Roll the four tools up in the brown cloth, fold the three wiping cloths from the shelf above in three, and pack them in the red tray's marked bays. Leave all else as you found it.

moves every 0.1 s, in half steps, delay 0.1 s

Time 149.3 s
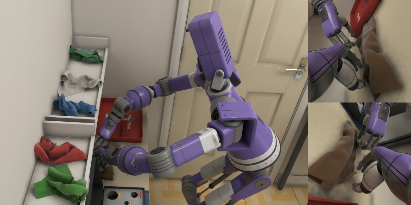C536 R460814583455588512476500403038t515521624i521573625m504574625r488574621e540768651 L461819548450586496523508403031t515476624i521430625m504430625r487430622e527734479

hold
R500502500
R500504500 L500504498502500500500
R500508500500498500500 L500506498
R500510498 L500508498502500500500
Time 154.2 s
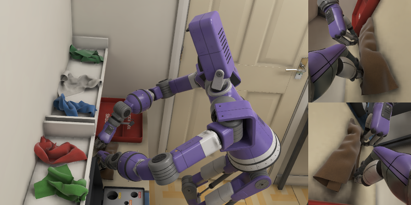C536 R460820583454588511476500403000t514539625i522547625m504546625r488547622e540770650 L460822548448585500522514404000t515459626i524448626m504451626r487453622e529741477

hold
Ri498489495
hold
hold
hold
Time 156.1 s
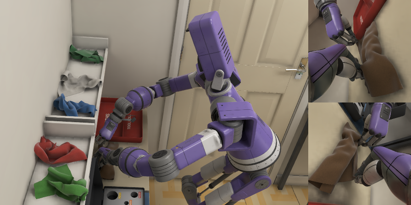C536 R461813582454588511476500403000t513539625i519548625m504546625r488547622e540768651 L462816547449586499523512403000t514459626i523448626m504451627r487453622e529735476

hold
hold
R502498499 L502496500
R504494499500502500500 L504492501502498500500
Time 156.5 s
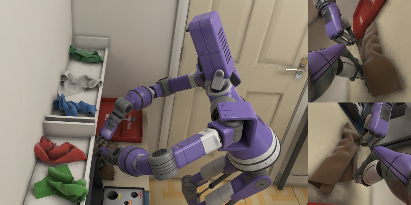C536 R461813582455588511476500403000t513539625i519548625m504546625r488547622e540768651 L462816547450586499523512403000t514459626i523448626m504451627r487453622e528734476

R508490500500504500500 L508488500502496500500
R512486501500506500500 L511488499501494502500
R514484502500506500500 L513484499500492502500
R514484502500506500500 L513482499500492500500
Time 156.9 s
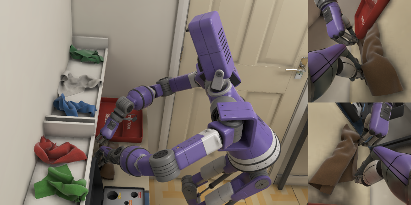C536 R463811581455588512474500403000t513539625i519548625m504546625r488547622e540768652 L464813547449586498525513404000t514459626i523448626m504451627r487453622e530734474

R514482502500506502500 L514480502500492500500
R516482502500508500500 L515482500502492500500
R518484501500508500500 L517484498502492500500
R518486501500506500500 L517484498500492500500
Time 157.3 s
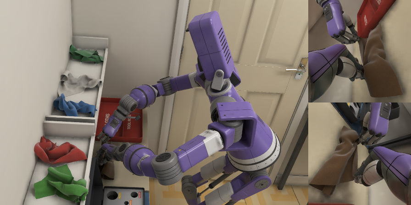C536 R466807582455588514470500405000t513539625i519548625m504546625r488547622e542768654 L467810547449586495531513406000t514459626i523448626m504451627r487453622e532734471

R518486501500506500500 L519486499500492502500
R518486503500508500500 L518488501500490502500
R518488501500508500500e504498509 L519492499500490500500e506500493
R518490501500506500500 L519490499500492500500e506498493
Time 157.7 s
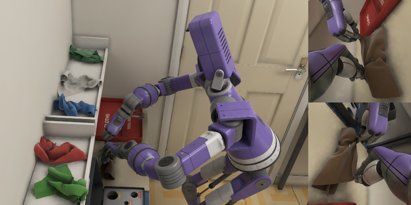C536 R470804582456588516465500406000t513539625i519549625m504545625r488547622e543769655 L470807547449585493536514408000t515459626i523448626m504451627r487453622e535736468

R518488501500506500500 L519490499500492500500
R520490501500508500500 L520490501500492500500
R520490501500508500500 L520490501500492500500
R520490501500508500500 L519490499500490500500
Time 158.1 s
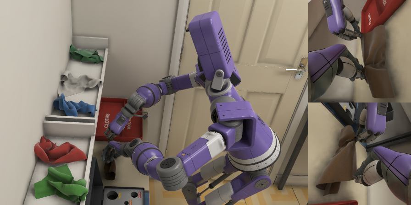C536 R474802582457588518460500408000t513539625i519549625m504545625r488547622e544769656 L474805546449586490542514410000t515459626i523448626m504451627r487453622e536736467

R516490500500506498500 L517492498500492500500
R514492502500504498500 L515494500500494500500
R510494501500504500500 L510496501500496500500
R508496502 L508498500500496500500
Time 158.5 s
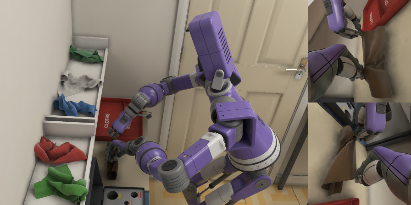C536 R477800582458588520456500410000t513539625i519549625m504545625r488547622e545769657 L478803546450586487547514413000t515459626i523447626m504451627r487453622e537737466

L504498499
hold
hold
hold
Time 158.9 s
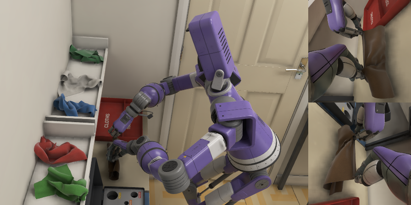C536 R478799583458588521455500411000t513539625i519549625m504545625r488547622e546769657 L479803546450585486548514413000t515459626i523447626m504451627r487453622e538737465

hold
R503500497 L503500497500500498500
R506500493500502498500 L504500493501498496500
R509502488499502496500 L507500489501498496500
R508502484497502495500 L508502485501496496500
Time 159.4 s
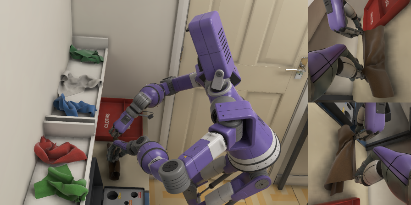C536 R479799582459589521454500411000t513539625i519549625m504545625r488547622e546770657 L480803545452586486549514414000t515459626i523447626m504451627r487453622e538737465

R511502482497502495500 L511502482503496495500
R513500481499502496500 L513502483503496495500
R515500481499504496500 L513502483503496495500
R515502483497504495500 L513502483504496493500
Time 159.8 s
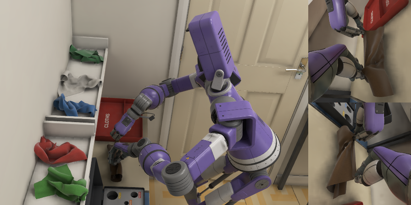C536 R482800578462590520453500412000t513539625i519549625m504545625r488547622e545771654 L482803542455588486552513415000t515459626i523447626m504451627r487453622e540736462

R518506486496502493500 L514504485504496493500
R519506490496502493500 L516504487504496493500
R520506495498502493500 L518506492504498493500
R519508497497502495500 L518506492504498493500
